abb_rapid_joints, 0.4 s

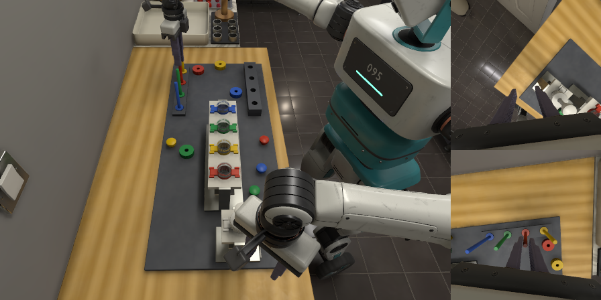R joints 101 63 -98 65 -86 94 -143, 506 -516 126, 0 0 -100, -57 -82 0, 17. L joints 120 36 -119 73 -64 88 59, 548 268 195, 0 0 -100, 47 -88 0, 50. Torso joints 391. Base. Camera 691 401 777, -23 -57 -79, -93 36 2
T_ROB_R: MoveAbsJ [101.1,62.9,-97.8,65.3,-86.1,94.0,-142.8], vmax, fine, tool0;
T_ROB_R: g_MoveTo 17.2;
T_ROB_L: MoveAbsJ [119.9,35.6,-119.0,73.3,-64.0,87.7,59.0], vmax, fine, tool0;
T_ROB_L: g_MoveTo 50.0;
Set_torso [390.8];
Set_base [0.0,0.0,0.0];

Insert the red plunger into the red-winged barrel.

T_ROB_R: MoveAbsJ [102.1,62.8,-97.4,65.4,-86.2,95.3,-142.6], vmax, fine, tool0;
T_ROB_R: g_MoveTo 0.0;
T_ROB_L: MoveAbsJ [120.0,35.7,-119.0,73.4,-64.0,87.7,59.0], vmax, fine, tool0;
